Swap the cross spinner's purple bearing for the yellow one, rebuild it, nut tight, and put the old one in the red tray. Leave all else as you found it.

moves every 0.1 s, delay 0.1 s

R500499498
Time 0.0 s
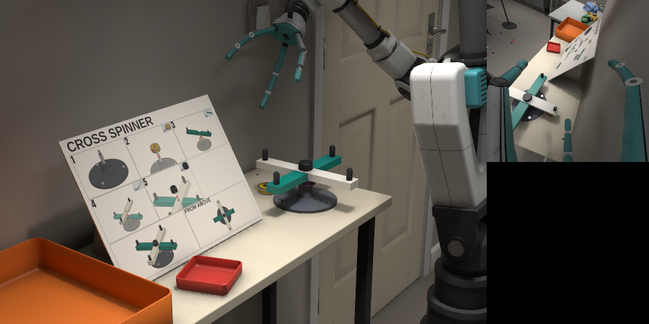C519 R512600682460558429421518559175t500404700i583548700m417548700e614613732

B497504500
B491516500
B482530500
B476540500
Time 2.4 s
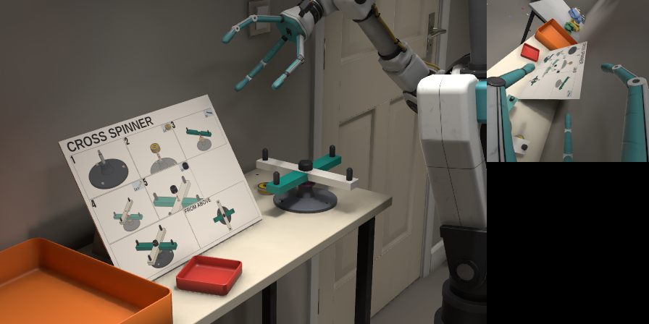C519 R501584650428544446431463562142t500423700i567539700m433539700e615617708

R485448466521505549500t500511500i491494500m509494500
R490456470517504540500t500511500i491494500m509494500
R495466476512503531500t500511500i490495500m510495500
R498474482509502522500t500511500i490495500m510495500
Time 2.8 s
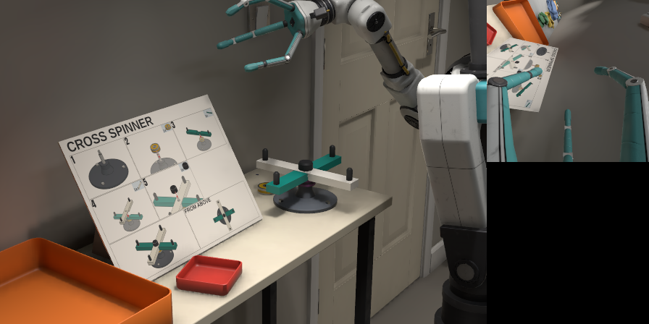C519 R496568642412516456460426554113t500438700i555532700m445532700e612625704

R498478486507501519500t500511500i490495500m510494500e500511495
R497480486506501517500t500511500i490494500m510494500e527476514
R497481488506501516500t500512500i490494500m510494500e543455523
R503474484507499522500t500512500i490494500m510494500e545452522
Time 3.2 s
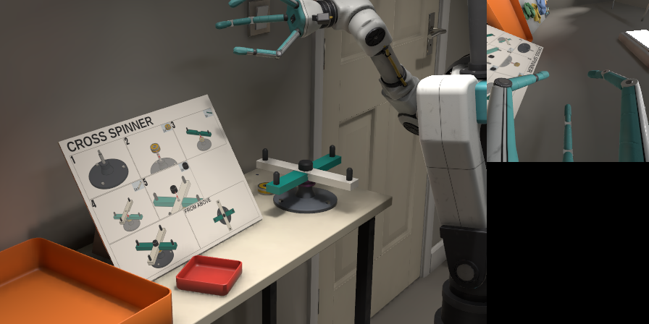C519 R495561638409502458476416549084t500453700i542525700m458524700e615622706

R511464475508496531500t500512500i490494500m510494500e523486507
R522459469506490536500t500512500i490494500m511494500
R534459468501484537500t500505500i491494500m509495500
R548466473495478534500t500504500i495497500m505497500
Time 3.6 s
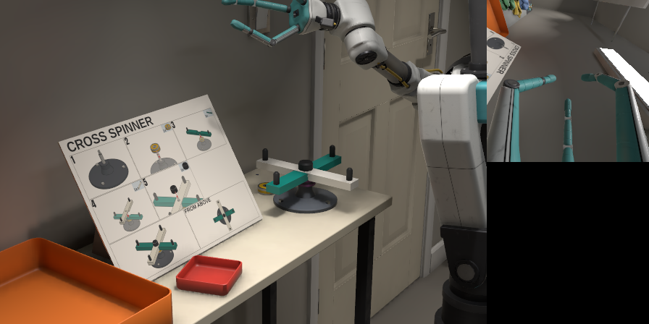C519 R501547630417475451502410543055t500467700i530517700m471517700e620620707

R559476479491475530500t500504499i496498499m504498499
R563493491494475523500t500511498i489494497m511494497e557494500
R563512502502478514500t500501500i499500500m501500500e579459508
R555530514513483503500t500497501m497501501e591423511
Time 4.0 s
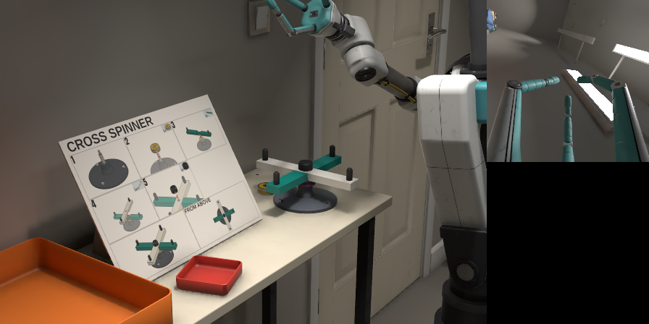C519 R520542625441451435515415551037t500475699i522512698m479512698e634622706

R544545523524487493500e588410507
R532553530533491486500t500498500
R522557535539494480500
R514560537543496476500
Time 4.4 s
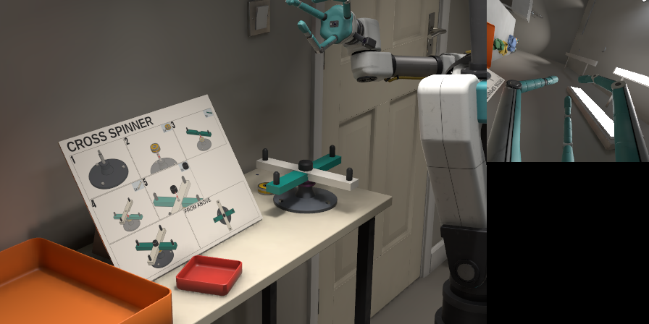C519 R533558632447478418502403525048t500469700i526516700m473515700e657597708

R507561537545498474500
R502561537546499473500
R500561535547499473500
R498560533547499473500
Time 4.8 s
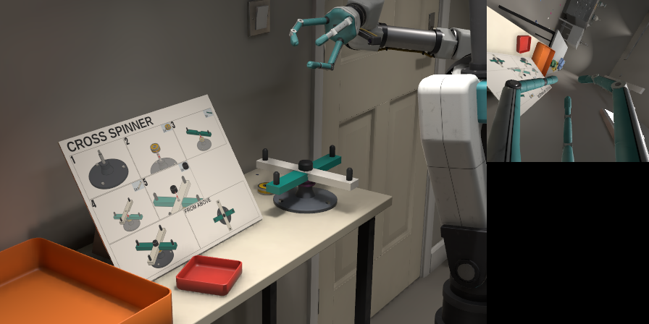C519 R535581643450531419476405478049t500469699i526516700m473515700e655588710

R498561531547499473500
R497561529547499472500
R497563526547499472500e441468507
R497563523548498472500
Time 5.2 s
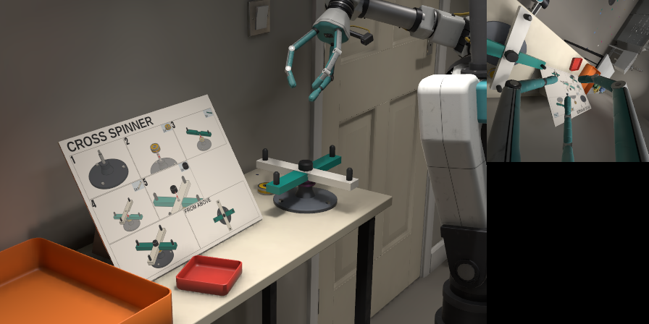C519 R536604654468577446454437437049t500469699i526516700m473515700e639581713

R496565519547498473500
R497560514543498475500
R497551508536498479500
R498535503525498486500
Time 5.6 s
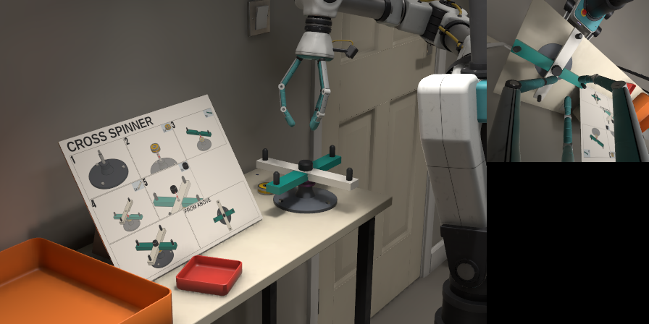C519 R536625662493599487445486418049t500469699i526516700m473515700e617572712

R499519500515499492500
hold
hold
hold
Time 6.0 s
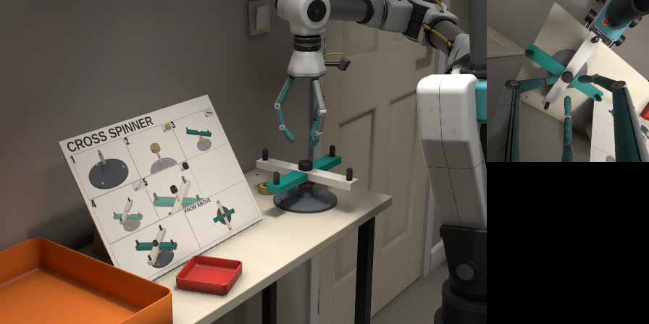C519 R536630664500600500446500416049t500469699i526516700m473515700e610570711

hold
hold
hold
R500498497
R500498496
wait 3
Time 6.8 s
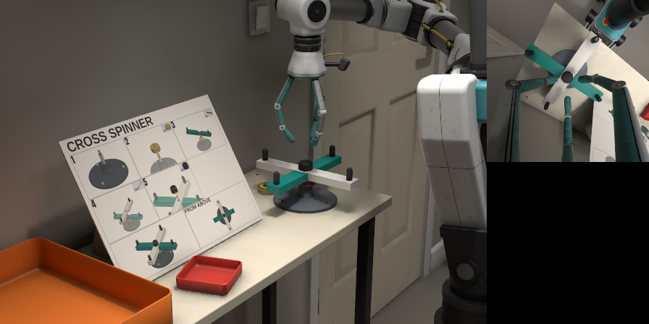C519 R536630663500600500446500416049t500469699i526516700m473515700e609570711

R500508499500505500500t500501500i499499500m501500500
R501518499500510500500t500504499i495497499m505497499
R501525500500514500500t500501500i499499500m501500500
R501526500500515500500
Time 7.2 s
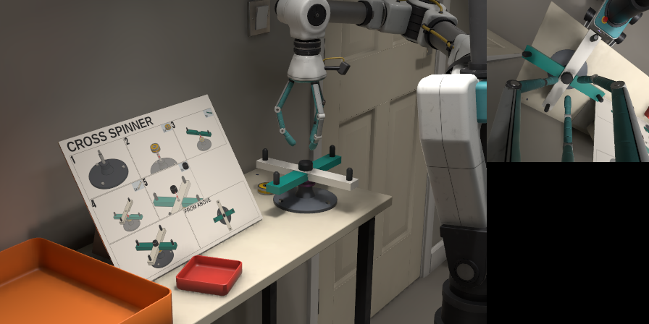C519 R536634663500600500439500421042t500472699i523514699m476513699e609572711

R501524499500515500500
R501523498500514500500
R501521498500513500500
R500519499500511500500
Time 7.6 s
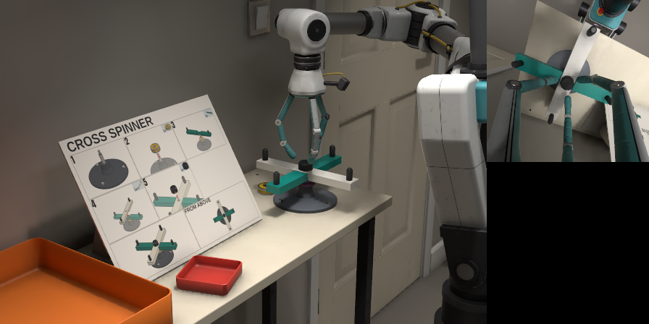C519 R536642663500600500428500431046t500471699i525514699m475515699e610575712

R500513499500508500500
R500507499
hold
hold
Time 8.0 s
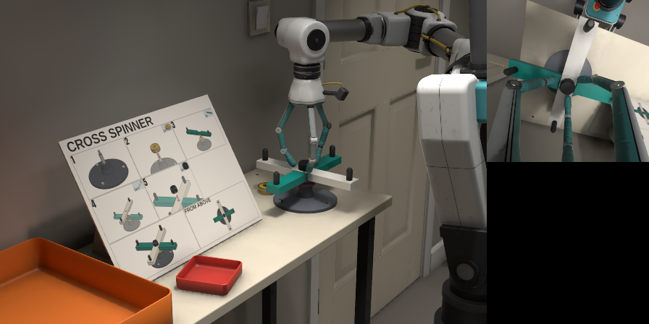C519 R536645663500600500423500436046t500471699i525514699m475515699e610577712

hold
Rt500503500i498499500m502499500
R500499498500499500500t500505500i496498500m504497500
Rt500505500i496497500
Rt500505500i496497500m504498500
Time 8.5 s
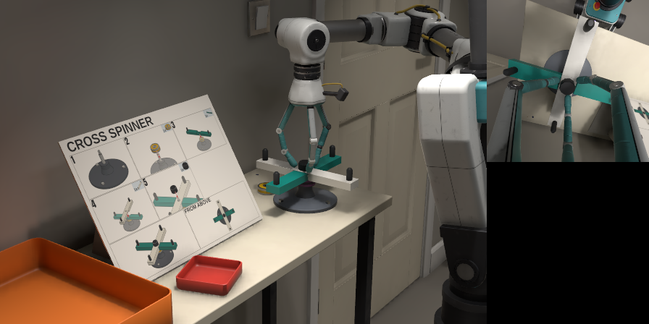C519 R536646663500600500423500436037t500475699i522512699m478512699e610577712

R500499499500499500500t500505500i496498500m504498500
R500499499500498500500t500505500i496498500m504498500
Rt500500501i496498500m504498500
R500499498500497500500t500499500i499500500m500500499
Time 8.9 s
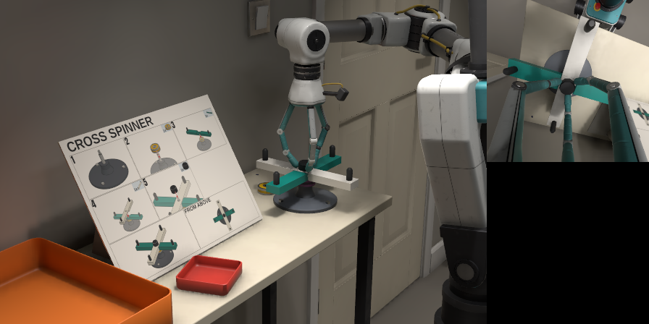C519 R536646663500600500424500435030t500479700i518510700m481511700e610577712

R500499498500495500500t500510497i490494496m511494496
R500499499500491500500t500519493i479488491m521488491e502498500
R500499499500485500500t500525490i471483487m530483487
R500498499500479501500t500524491i473484488
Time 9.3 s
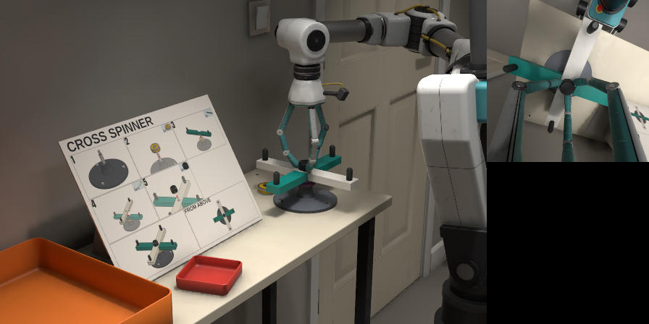C519 R537646663501600500430500429026t500481699i515510698m482510699e610577712

R499498499500471501500
R499498499500462501500i476482489m531485488
R498498499500448500500i478481489m533487488
R497498500501436500500i481479489m535490487
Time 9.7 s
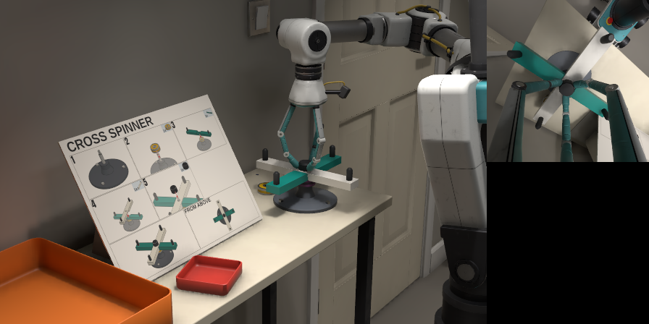C519 R537646663500600499459499409026t500481698i511512698m478507699e610577712

R497498499500428501500e501502500
R497498499500424501500i479480489m535488486
R499498498500423500500t500522492i472484488m528483488
R500498497500422500500i469487488m524481489
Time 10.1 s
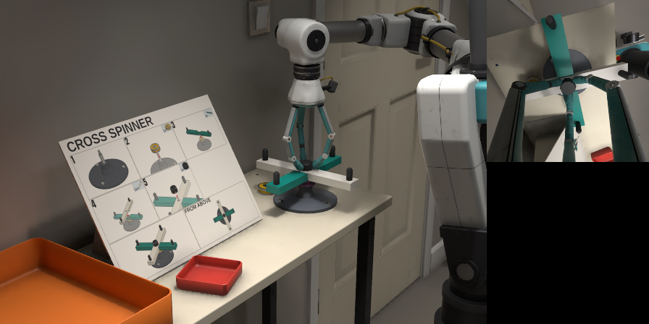C519 R536646664500600499536499407026t500481698i519506699m486513698e610578712

R501498497500422500500t500519494i472491490m519482491
R500498498500422501500t500517495i475492492m517484493e504504501
R500498497500423501500t500519494i473490490m520483491
R500498497500423501500t500522493i471487489m525482489
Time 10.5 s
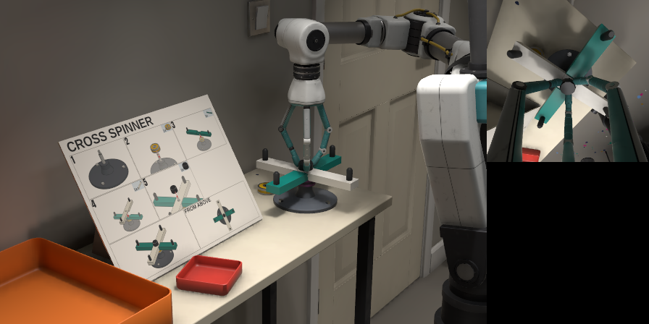C519 R536646664500600500593500464026t500481699i517509699m483511699e610579712

R500499497500423500500t500523492i470485487m527481487
R500499497500423500500e501504500
R500498497500423500500i470486487
R501498497500423500500
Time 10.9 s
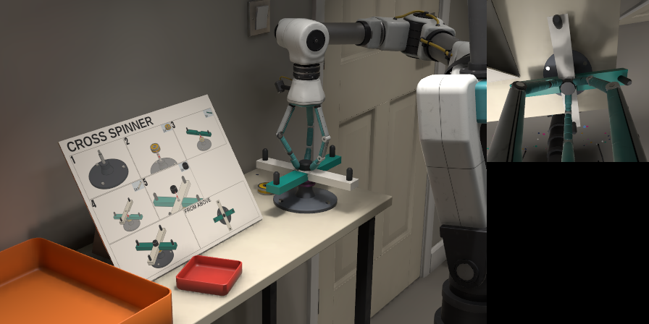C519 R536646664500600500590500544026t500481698i517509699m483511699e609580712

R501499497500423500500e504503501
R501499497500423500500
R501499497500423500500
R501499498499422500500
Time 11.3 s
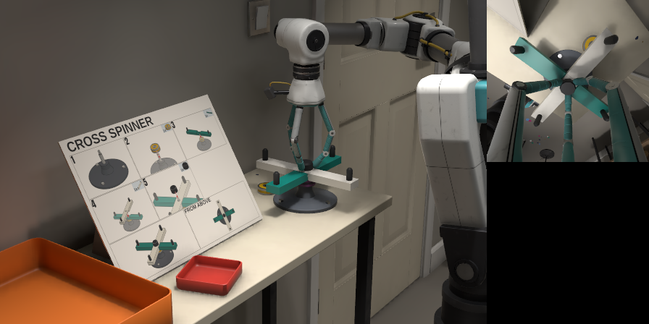C519 R536646664500600500528500596026t500481698i517509699m483511699e609581712

R501499498499422500500e504504501
R501499498499423500500
R501499498500423500500
R501499499500423500500
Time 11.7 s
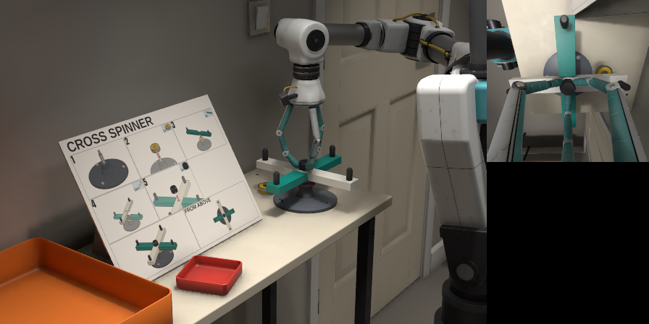C519 R536646663500600500448500585026t500481698i516510698m482510699e609582712

R501499499500423500500e504503501
R501499499500423500500t500522493i472486489m528481487
R501499499500423500500
R501499499500427500500
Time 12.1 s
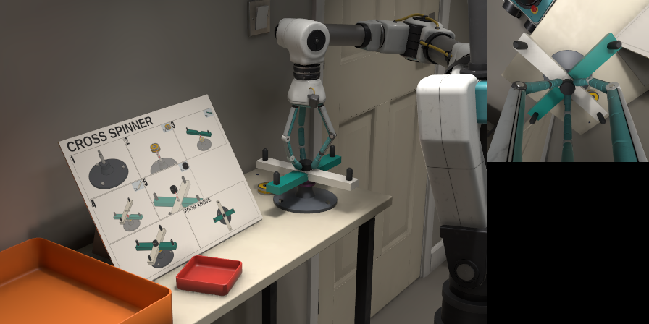C519 R536646663500600500402500519026t500481699i515510699m481510699e609583712

R500499500500446500500
R500499500500468500500
Ri474485489m530483487
hold
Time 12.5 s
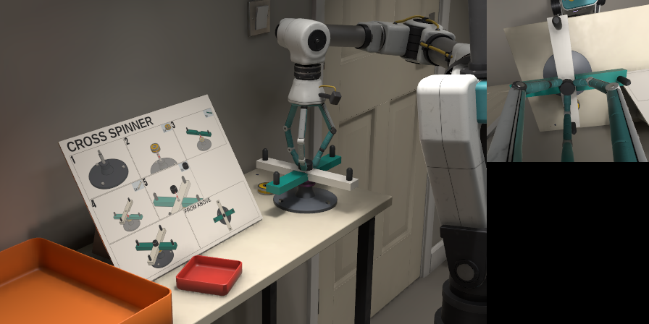C519 R536645663500600500404500472026t500481699i515510699m481510699e609584712

hold
hold
R499499499500501500500t500517495i479489492m523486491
R499499499500502500500t500506499i493496498m508495498
Rt500499500i501500500m499500500
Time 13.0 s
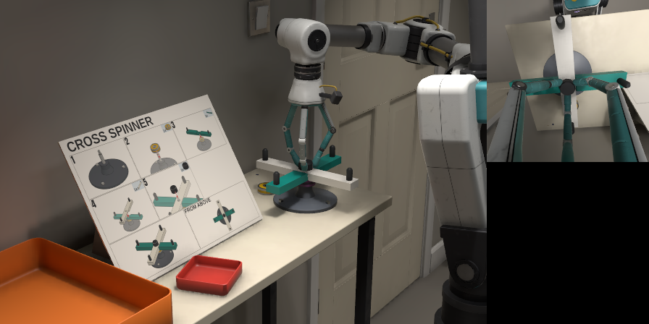C519 R536645663500600500404500471027t500480699i516509699m482510699e609584712

R500499499500506500500t500499500i501501500m499501500
R500499499500525500500t500499500i501501500m498501500e502498500
R500499499500547500500t500499500i501501500m498501500
R500499499500565500500t500495500i505504500m496502500
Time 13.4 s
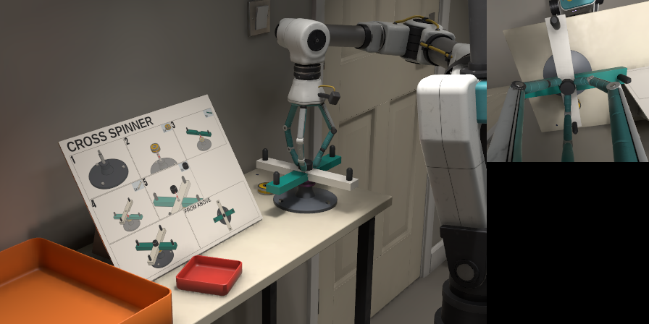C519 R536645663500600500400500491032t500478699i519510699m479511700e609584712

R500499499500573500500t500494500i505504500e503496500
R500499499500576500500t500496500
R500499499500577500500
R500499498500577500500
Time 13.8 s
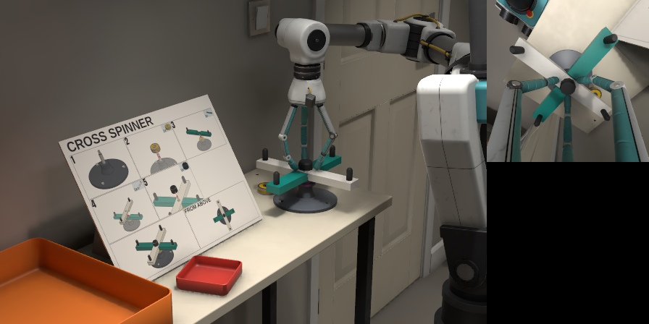C519 R536645663500600500424500565042t500473699i524514699m476513700e610582712

R500499498500578500500e502497500
R500499498500578500500
R500499498500578500500
R501499499500577500500
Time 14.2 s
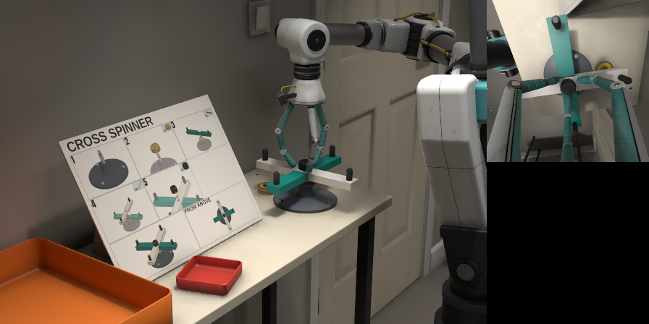C519 R536646663500600500498500600042t500473699i524514699m476513700e610582712

R501499499500577499500e502498500
R500499499500577499500
R500499499500577500500
R500499498501577500500
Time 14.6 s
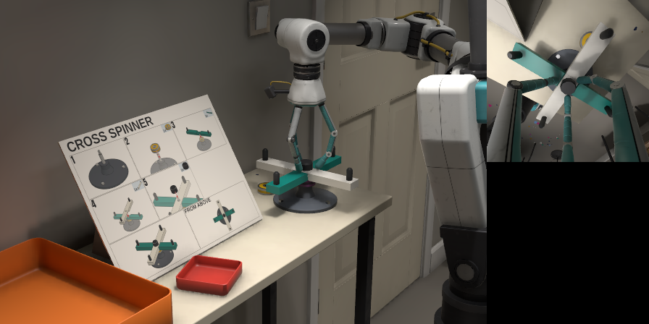C519 R536646663500600499572500569042t500473699i524514699m476513700e610581712

R501499499501577500500e503496500
R500498498501578500500
R500498498500578500500
R500498498500578500500
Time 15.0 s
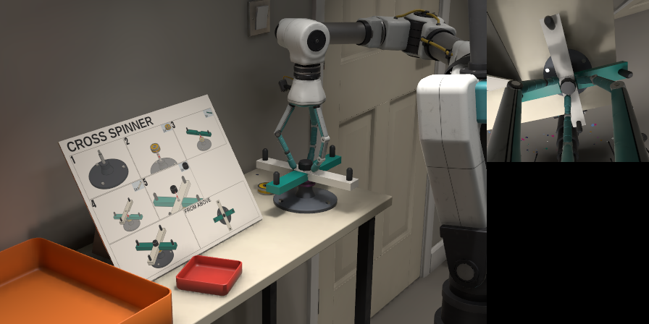C519 R536645663500600500600500492042t500473699i524514699m476513700e610580712

R500499499500577500500e502498500
R500499499500577500500
R500499499500577500500
R500499498500578500500e503495500
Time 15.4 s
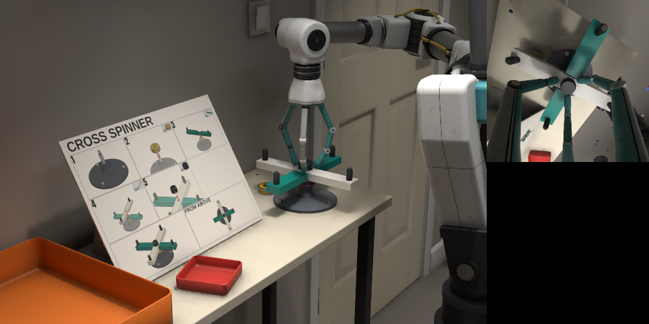C519 R536645663500600500562500421042t500473699i524514699m476513700e610579712

R500499499500578499500
R500499498500577499500
R500499498500577500500
R501499499500577500500e503497500
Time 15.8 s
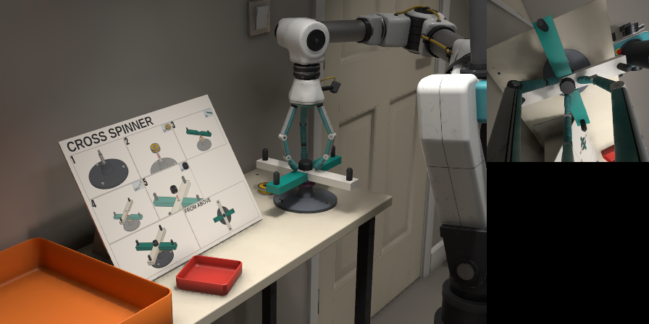C519 R536646663500600500483500401042t500473699i524514699m476513700e610577712

R501499499500574500500
R501499499500554500500
R500499499500532500500
hold
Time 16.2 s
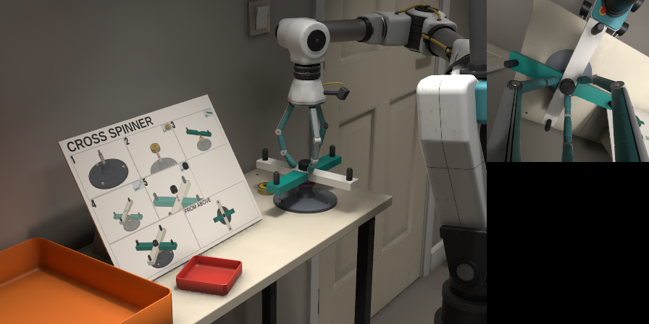C519 R536646663500600500427500432042t500473699i524514699m476513700e610576712

hold
hold
hold
Rt500502500i498499500m503499500
R500498498500499500500t500504500i496497500m505498500
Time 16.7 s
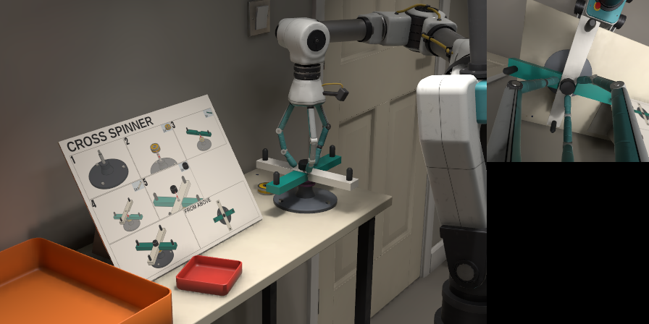C519 R536646663500600500424500435042t500473699i524514699m476513700e610576712

R500498498500498500500t500504500
Rt500504500i496498500m504497500
R500499498500497500500t500504500i496498500m505497500
R500499499500492500500t500504500i496498500m501500500
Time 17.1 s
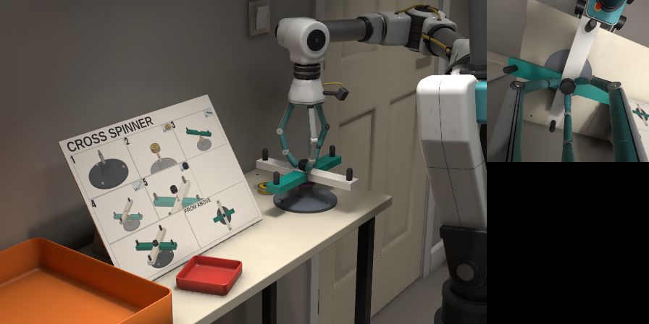C519 R536645663500600499425500434031t500478699i518511699m481511700e610576712

R500499499500473500500t500499500i496498500
R500499499500452500500t500503499i497498499m506497498
R500499499501435500500t500510497i490492496m515491495e502504501
R500499499501427500500t500511497i490490496
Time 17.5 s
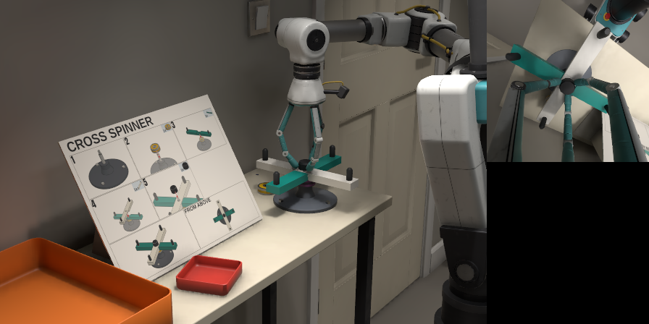C519 R536645663500600499457499410028t500479699i516512699m483510699e610577712

R500499499500424500500t500512496i487488494m514492495
R500499499500423500500t500513496i486488494m515491494e503503501
R500499499500423500500
R500498499500423501500i487487495m514490495
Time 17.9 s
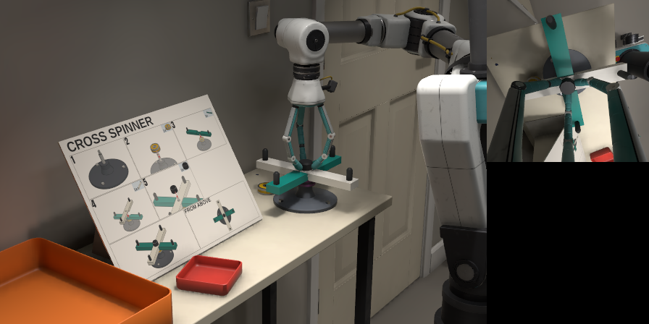C519 R536646663501600500536499407027t500480699i516511699m484510699e610578712

R500498498500423501500i487487494
R500498499500423500500e503503501
R500499498500423500500t500514496i484485493m516489494
R499498498500423500500t500516495i482484492m518487493
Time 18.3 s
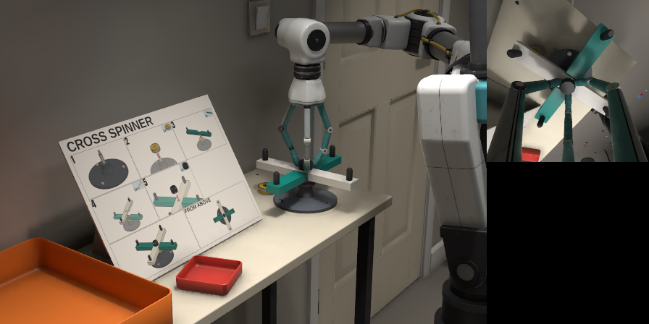C519 R536645663500600500593500464027t500480699i516511699m484510699e610579712

R499499498500423500500t500518495i480482491m521486492
R499498498500423501500m520486492e504502501
R499498498500423501500
R500498498500423501500i481482491
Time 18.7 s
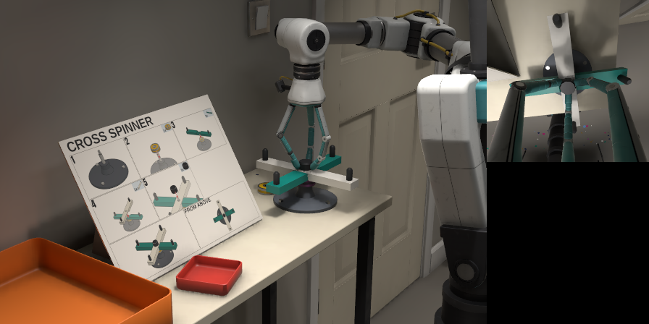C519 R536645664500600500590500544026t500480699i516511699m484511699e610580712

R499498498500423500500
R499498498500423500500
R499498497500423500500e501503500
R500498497500423500500
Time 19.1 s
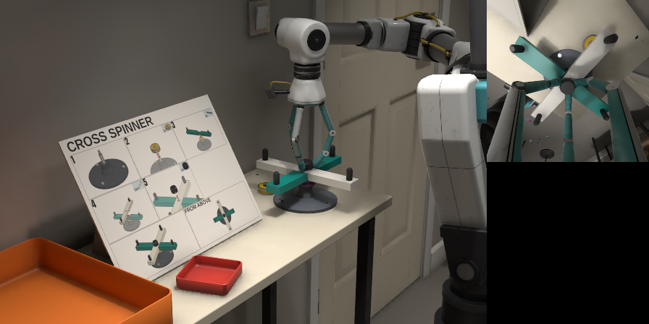C519 R536645664500600500528500596026t500480699i516511699m484510699e609581712

R500498497500422500500t500517494i481481490m520485491
R500499497499422500500
R500498497499422500500e504502501
R500498497499423500500
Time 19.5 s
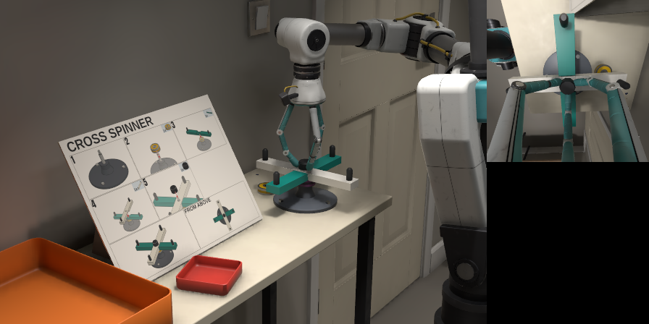C519 R536645664500600500448500585026t500480699i516511699m484510699e609582712

R501498497500423500500i482481491m520485492
R501498497500423500500
R501498497500423500500
R501498497500427500500
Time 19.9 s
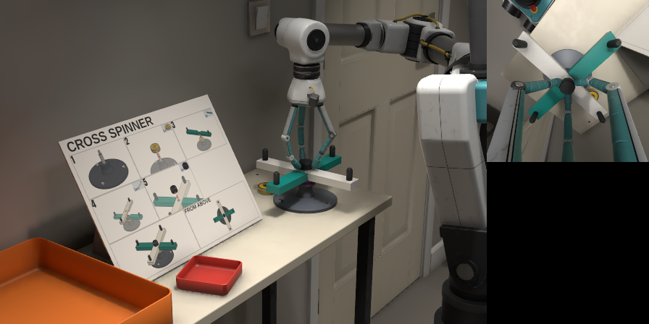C519 R536645664500600500402500519026t500479699i516510699m484510699e609583712

R501498497500446500500
R502498498500468500500e503500500
Ri482481491m519486492
hold
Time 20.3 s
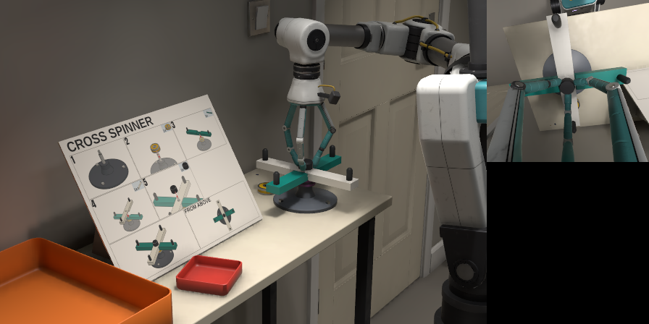C519 R536645664500600500404499472026t500479699i516510699m484509699e609583712

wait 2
Rt500514496i486486494m514490495
R502498498500501499500t500505499i495495498m505496498
R501498498500502499500t500499500i501500500m499500500
R501499498500506499500t500499500i501500500m499500500
R501499498500525500500t500498500i502500500m499500500
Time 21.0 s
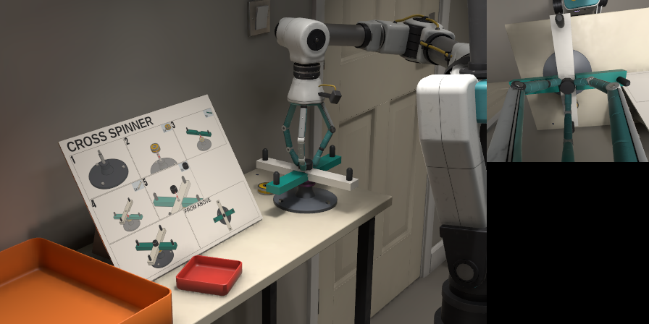C519 R536645663500600500404500472030t500478699i517511699m483511700e609583712

R501499498500547500500t500498500i502500500m499500500
R501499499500565500500t500495500i505502500m495502500e505498501
R501499499500574500500t500497500m493502499
R501499499500576500500i504502500
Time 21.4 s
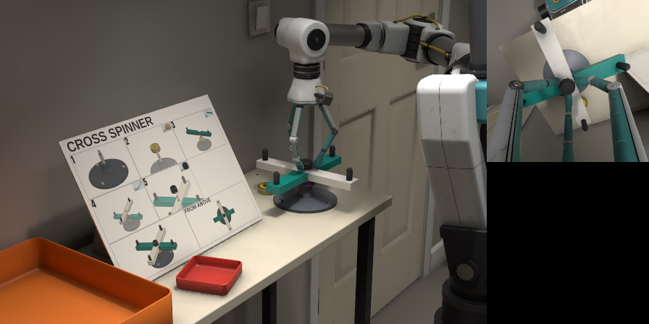C519 R536645663500600500402500519038t500474699i521512699m479513700e609583712

R500499498501577500500m498501500
R500499499500577500500t500499500e503497500
R500498499500577500500
R500498499500578500500
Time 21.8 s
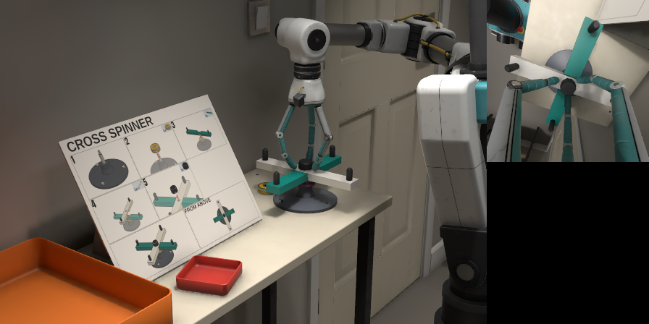C519 R536645663500600500448500585043t500473699i524513699m475514699e610582712

R500499498500578500500
R500499498500578500500
R500499498500577500500e502498500
R500499499500577500500
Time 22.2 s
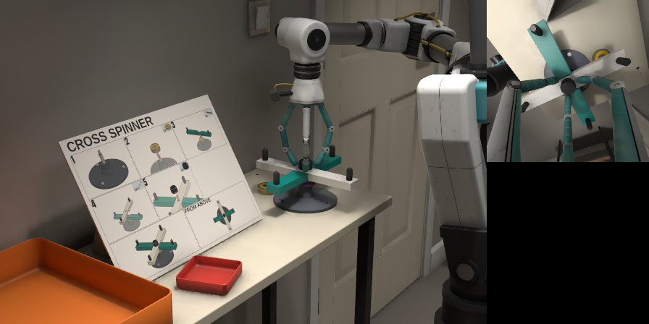C519 R536645663500600500529500596043t500472699i524513699m476514699e610582712

R500499499500577499500
R500499499500577499500e502496500
R500498499501577499500
R500498498501577500500
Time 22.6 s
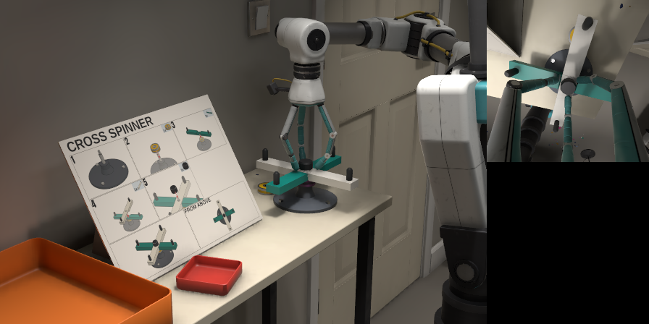C519 R536645663500600499590500543043t500472699i524513699m476514699e610580712

R500499498501578500500
R500499498500578500500e503497500
R500499499500578500500
R500499499500577500500
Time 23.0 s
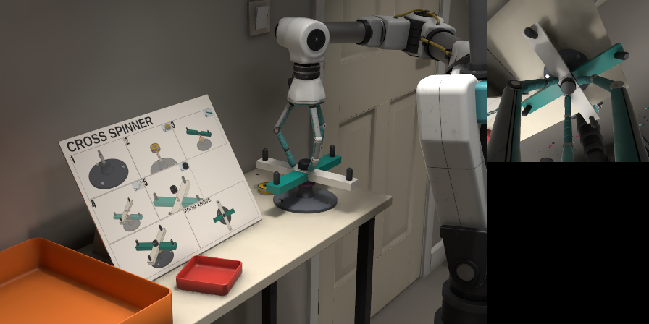C519 R536645663500600500593500462043t500472699i524513699m476514699e610579712

R501499498500577500500
R501499498500577500500e503497500
R500499498500577500500
R500498499500577499500
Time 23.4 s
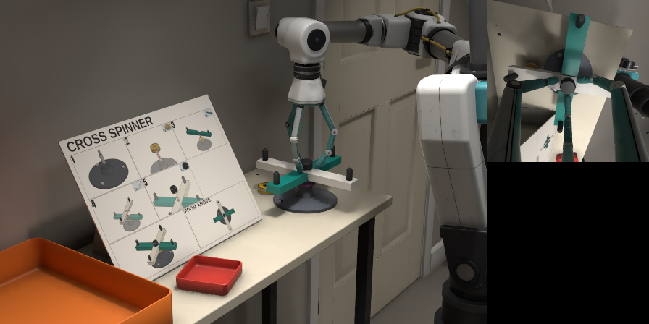C519 R536645663500600500534500406043t500472699i524513699m476514699e610578712

R500499499500577499500
R500499499500578499500e502496500
R500499499501574500500
R500499499501555500500
